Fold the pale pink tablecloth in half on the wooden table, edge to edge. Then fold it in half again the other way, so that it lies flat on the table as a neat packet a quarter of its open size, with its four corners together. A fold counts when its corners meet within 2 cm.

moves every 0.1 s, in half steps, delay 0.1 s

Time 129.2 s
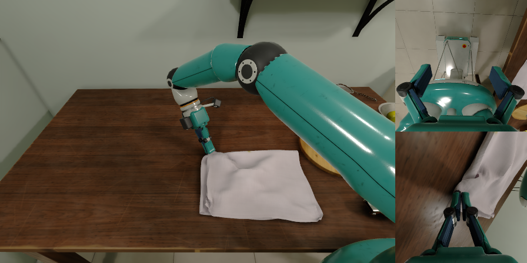C544 R506619355538580453550440438002e528541335 L477569227500600500501500600096e527490178

R493498504503530503500
R494498502504532502500
R494500502503532500500
R494500502501532502500
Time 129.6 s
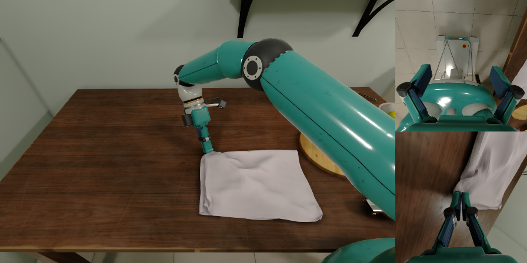C544 R505619356526582448536442427002e531540336 L477569227500600500501500600096e527490179

R495500504503532503500
R495500504504530502500
R497500503503518500500
hold
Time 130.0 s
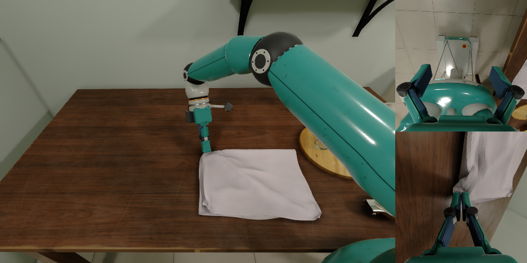C544 R503620357513583445519444419002e534538338 L477569227500600500501500600096e527490179

hold
hold
hold
hold
R500496494500500500510
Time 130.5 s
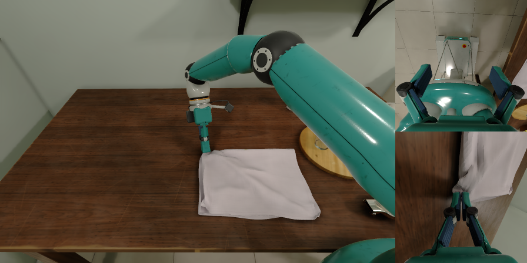C544 R503620357512583445517444419002e535538338 L477569227500600500501500600096e527490179

R502496490500502500522
R502494493
R502492499
R499494508501500502500
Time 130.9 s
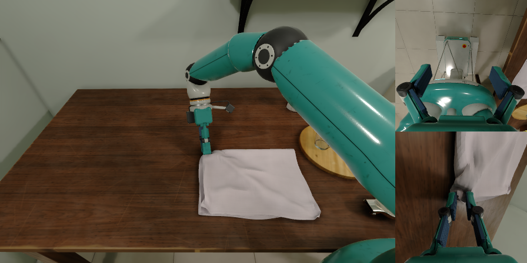C544 R503620356511583445516444419022e535536338 L477569227500600500501500600096e527490179

R496494517504498502504
R491484523510498502500
R482472525515500503510
R471458519522498505500
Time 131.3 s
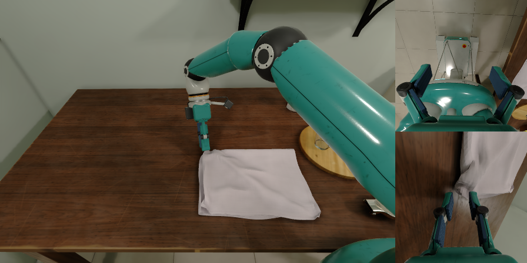C544 R502617360510586450517449416029e535536337 L477569227500600500501500600096e527490178

R464452510529496507515
R461448497532496507500
R459448485532498507515
R453450469531498508500
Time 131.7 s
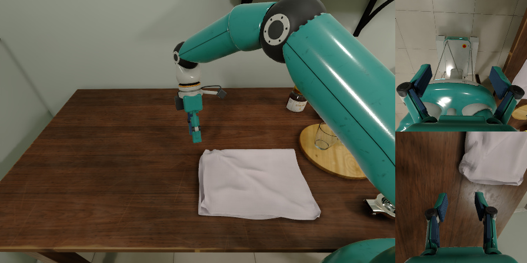C544 R494607361507595470521469407050e534524332 L477569227500600500501500600096e527490179

R447454453528496508512
R445458442526498506500
R447462440524498506507
R456468448518498506500
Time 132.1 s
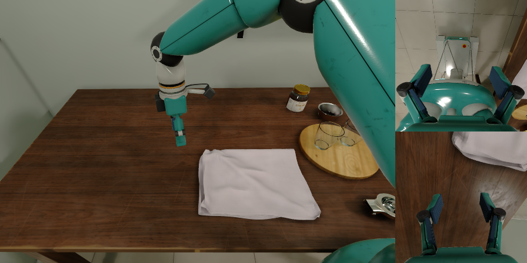C544 R482598350503600491524490403067e534509321 L477569227500600500501500600096e527490179

R466476460514498504500
R481486477508500504500
hold
R501498502500500500500
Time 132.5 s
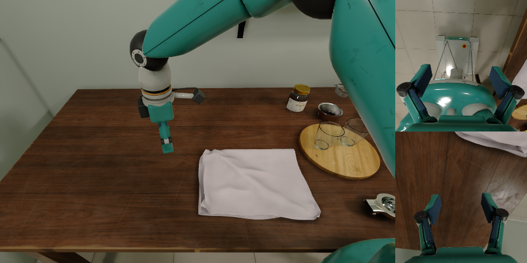C544 R475594343500600500525500403070e533504314 L477569227500600500501500600096e527490179

R501498502
hold
hold
hold
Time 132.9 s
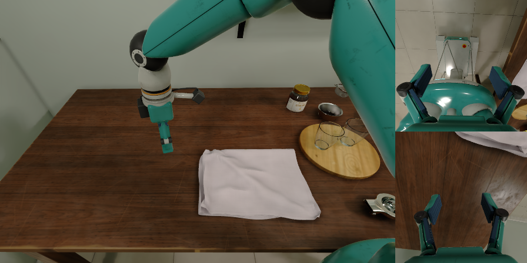C544 R475594343500600500525500403070e533504314 L477569227500600500501500600096e527490178

hold
hold
hold
hold
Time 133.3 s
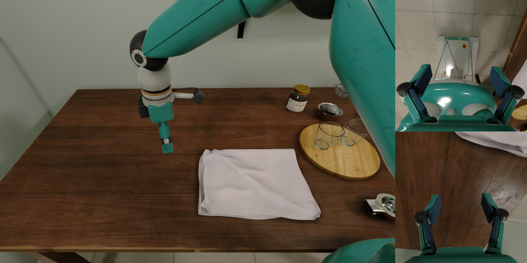C544 R475594343500600500525500403070e533504314 L477569227500600500501500600096e527490178

hold
hold
hold
hold
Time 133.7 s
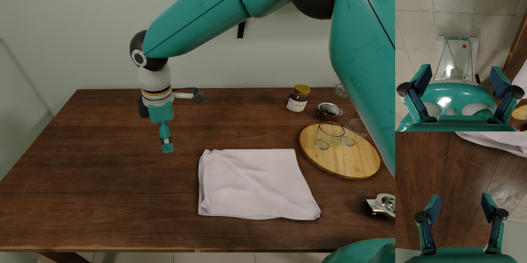C544 R475594343500600500525500403070e533504314 L477569227500600500501500600096e527490179

done
